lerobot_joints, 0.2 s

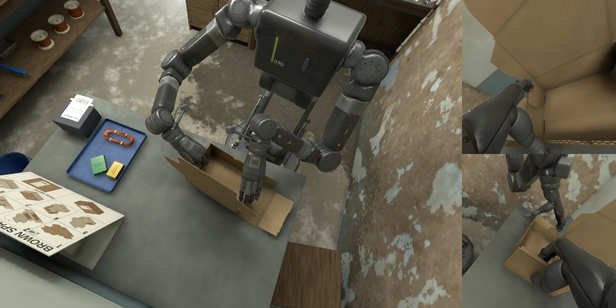R joints 44 36 -39 90 93 -75 -58, 465 -121 49, 1 23 -97, 2 97 23, 8, tips 15 29 124, 23 51 124, 6 52 124, -10 43 55, -22 42 51. L joints 36 10 -50 116 -11 -113 63, 447 62 64, 12 4 -99, -93 -35 -12, 96, tips 15 33 109, 21 -127 109, 4 -127 111, -12 -128 108, -30 -121 88. Torso joints 274. Base. Camera 724 131 900, -37 -19 -91, -53 85 4
{"right_j1.pos": 43.9, "right_j2.pos": 36.4, "right_j3.pos": -38.6, "right_j4.pos": 90.1, "right_j5.pos": 93.4, "right_j6.pos": -75.2, "right_j7.pos": -58.3, "right_grip.pos": 8, "right_thumb_x.pos": 15.3, "right_thumb_y.pos": 28.8, "right_thumb_z.pos": 124.4, "right_index_x.pos": 22.8, "right_index_y.pos": 51.4, "right_index_z.pos": 124.4, "right_middle_x.pos": 6.4, "right_middle_y.pos": 51.7, "right_middle_z.pos": 123.8, "right_ring_x.pos": -10.0, "right_ring_y.pos": 43.4, "right_ring_z.pos": 54.7, "right_little_x.pos": -21.8, "right_little_y.pos": 41.6, "right_little_z.pos": 50.7, "left_j1.pos": 35.9, "left_j2.pos": 10.0, "left_j3.pos": -50.3, "left_j4.pos": 115.8, "left_j5.pos": -10.5, "left_j6.pos": -112.7, "left_j7.pos": 63.2, "left_grip.pos": 100, "left_thumb_x.pos": 15.3, "left_thumb_y.pos": 33.0, "left_thumb_z.pos": 109.4, "left_index_x.pos": 21.4, "left_index_y.pos": -126.5, "left_index_z.pos": 109.3, "left_middle_x.pos": 3.6, "left_middle_y.pos": -126.8, "left_middle_z.pos": 111.1, "left_ring_x.pos": -12.5, "left_ring_y.pos": -127.7, "left_ring_z.pos": 107.5, "left_little_x.pos": -29.6, "left_little_y.pos": -121.2, "left_little_z.pos": 88.0, "t1.pos": 273.8, "forward.pos": 0.0, "left.pos": 0.0, "turn_left.pos": 0.0}

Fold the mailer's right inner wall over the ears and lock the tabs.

{"right_j1.pos": 43.9, "right_j2.pos": 36.1, "right_j3.pos": -39.1, "right_j4.pos": 89.0, "right_j5.pos": 93.4, "right_j6.pos": -75.8, "right_j7.pos": -58.1, "right_grip.pos": 7, "right_thumb_x.pos": 15.3, "right_thumb_y.pos": 29.8, "right_thumb_z.pos": 123.4, "right_index_x.pos": 22.7, "right_index_y.pos": 51.8, "right_index_z.pos": 124.8, "right_middle_x.pos": 6.3, "right_middle_y.pos": 52.5, "right_middle_z.pos": 123.6, "right_ring_x.pos": -10.0, "right_ring_y.pos": 43.4, "right_ring_z.pos": 56.2, "right_little_x.pos": -21.4, "right_little_y.pos": 41.5, "right_little_z.pos": 50.9, "left_j1.pos": 36.2, "left_j2.pos": 9.2, "left_j3.pos": -49.1, "left_j4.pos": 116.5, "left_j5.pos": -10.7, "left_j6.pos": -114.1, "left_j7.pos": 61.6, "left_grip.pos": 100, "left_thumb_x.pos": 14.7, "left_thumb_y.pos": 33.6, "left_thumb_z.pos": 108.8, "left_index_x.pos": 21.4, "left_index_y.pos": -126.6, "left_index_z.pos": 109.3, "left_middle_x.pos": 3.7, "left_middle_y.pos": -126.2, "left_middle_z.pos": 111.6, "left_ring_x.pos": -12.4, "left_ring_y.pos": -127.7, "left_ring_z.pos": 107.5, "left_little_x.pos": -30.2, "left_little_y.pos": -122.6, "left_little_z.pos": 85.7, "t1.pos": 273.4, "forward.pos": 0.2, "left.pos": 0.0, "turn_left.pos": 0.0}
